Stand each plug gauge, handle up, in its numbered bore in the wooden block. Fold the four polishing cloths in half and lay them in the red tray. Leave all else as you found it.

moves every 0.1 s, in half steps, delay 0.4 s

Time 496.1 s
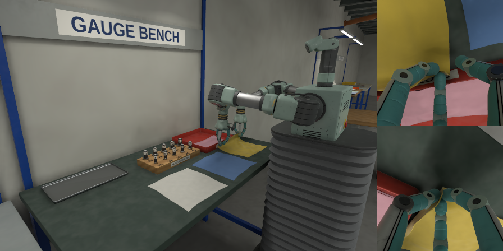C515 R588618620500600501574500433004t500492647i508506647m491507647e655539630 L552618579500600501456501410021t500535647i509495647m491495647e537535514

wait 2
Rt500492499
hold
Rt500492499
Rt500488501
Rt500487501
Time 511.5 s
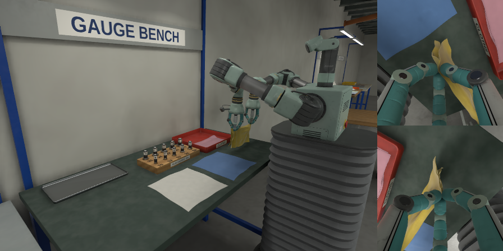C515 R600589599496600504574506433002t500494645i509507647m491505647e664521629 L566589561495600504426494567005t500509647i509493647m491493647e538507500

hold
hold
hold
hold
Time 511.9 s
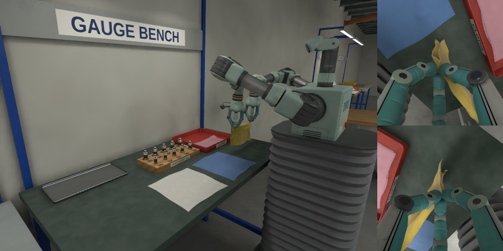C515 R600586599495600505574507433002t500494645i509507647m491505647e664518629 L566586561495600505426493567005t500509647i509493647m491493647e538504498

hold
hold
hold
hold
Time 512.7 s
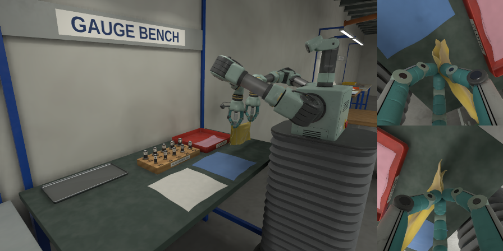C515 R600586599495600505574507433002t500494645i509507647m491505647e664518629 L566585561495600505426493567005t500509647i509493647m491493647e538504498

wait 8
R493502497 L493502497
R484506494501500502500 L485506495501500502500
R466514491 L466514491
R452520489504500502500 L452522489502500503500
R437526489505500504500 L437528489503500505500
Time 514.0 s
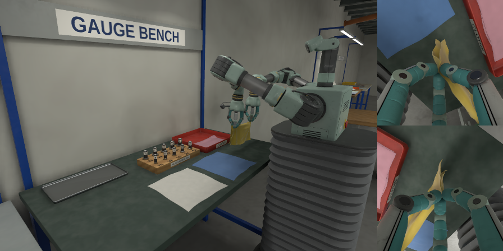C515 R600586599495600505574507433002t500494645i509507647m491505647e664518629 L566585561495600505426493567005t500509647i509493647m491493647e538504498

R432530492505500504500 L432530492505500504500
R432528499506500506500 L432530499506500506500
R438526507504500507500 L438526507506500506500
R444524517505500508500 L443524516505500508500
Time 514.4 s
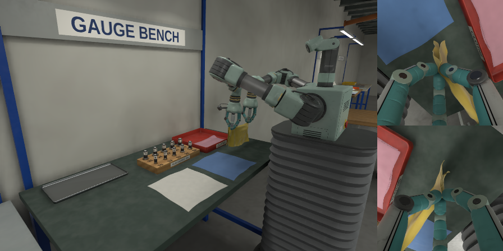C515 R595588598494600506574508433002t500494645i509507647m491505647e660519628 L560588560494600506426491567005t500509647i509493647m491493647e537506496

R449522524505500508500 L449520524505500508500
R454518528507500507500 L454516528505500508500
R458512530507500507500 L459512529506500506500
R462508530506500506500 L461508528506500506500
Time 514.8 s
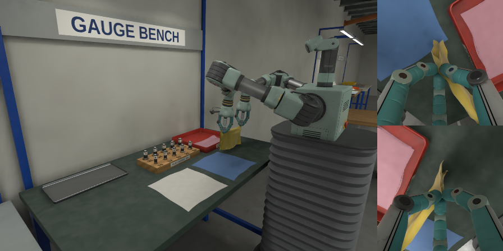C515 R583593598491599508574512434002t500494645i509507647m491505647e651522626 L549593560491599509426488566005t500509647i509493647m491493647e533510493

R465506530506500506500 L464506529506500506500
R467504529504500507500 L465504530506500506500
R467502529504500507500 L466502532506500506500
R467502529504500507500 L466502532506500506500
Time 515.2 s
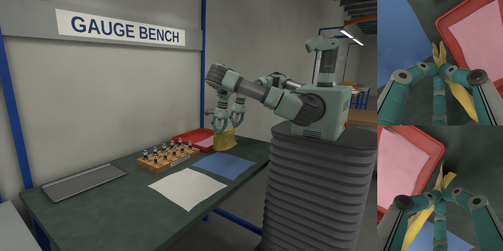C515 R575596603488599512573517434002t500494645i509507647m491505647e646525624 L541596565488599512427483566005t500509647i509493647m491493647e532513494

R467500529506500506500 L468502531505500508500
R467500529507500507500 L468500528505500508500
R467500529507500507500 L468500528505500508500
R468498528507500507500 L468498528507500507500
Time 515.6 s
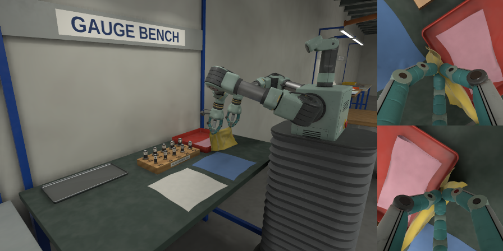C515 R570597607485598514573520434002t500494645i509507647m491505647e644527623 L536597569485598514427480565005t500508647i509493647m491493647e532515496

R468498528507500507500 L468498528507500507500
R469498530507500507500 L468496528508500509500
R469498530508500509500 L468496528508500509500
R471498529508500509500 L468498528508500509500
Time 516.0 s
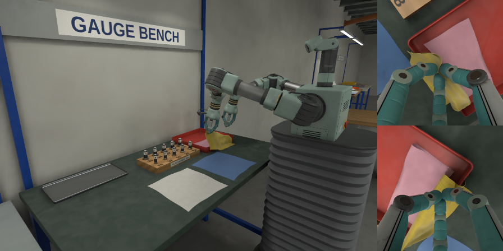C515 R564598613481597517572525435002t500494645i509506647m491505647e642528622 L530598575481597517428474565005t500508647i509493647m491493647e533517498

R470496527508500509500 L470498527507500507500
R470498527505500508500 L471498529507500507500
R470498527505500508500 L472498526507500507500
R470500527505500508500 L472498526507500507500
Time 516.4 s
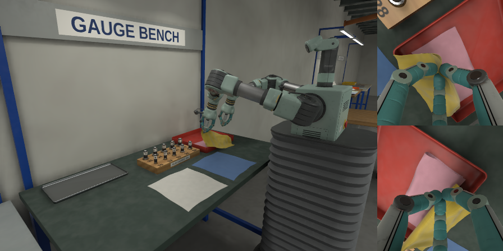C515 R558598618478595521571531436002t500494645i509506647m491505647e640529621 L524598580477595521429469564005t500508647i509493647m491493647e533518501

R472498526507500507500 L472498526507500507500
R473498525507500507500 L472498526507500507500
R472498523507500507500 L473500525507500507500
R474500522506500506500 L473500525507500507500
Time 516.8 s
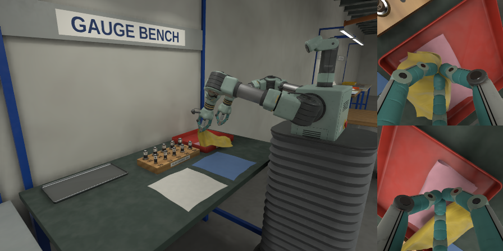C515 R553598623473593524569536437002t500494645i509506647m491505647e638531621 L519598585473593525431464562005t500508647i509493647m491493647e534520503

R473502525506500506500 L473502525504500507500
R473502525507500507500 L472502523504500507500
R473502525507500507500 L472502523505500508500
R474502522505500508500 L475502521507500507500
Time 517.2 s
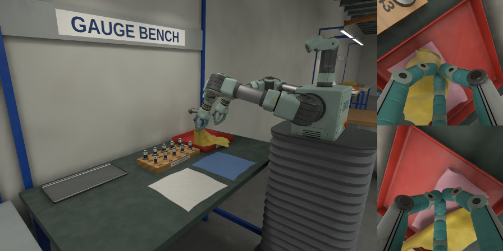C515 R548598627470591527568541439002t500494645i509506647m491505647e636532620 L514598590470591528432459561005t500508647i509493647m491493647e534523505

R478502522504500507500 L478504522507500507500
R480504520504500507500 L477504520506500506500
R479504519507500507500 L477504520507500507500
R479504519507500507500 L477504520507500507500
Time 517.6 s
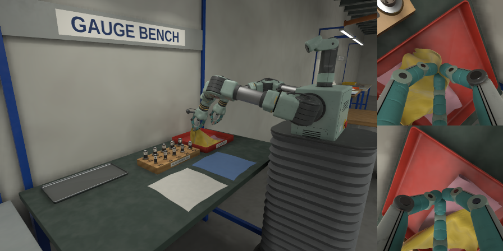C515 R543599632467589531566545440002t500494645i509506647m491505647e633534618 L509599594466589530434455560005t500508647i509493647m491493647e535525508

R479504519507500507500 L479504519
R482504517506500506500 L482502517506500506500
R485504514 L485502514
R491500508502500503500 L493500507503500505500
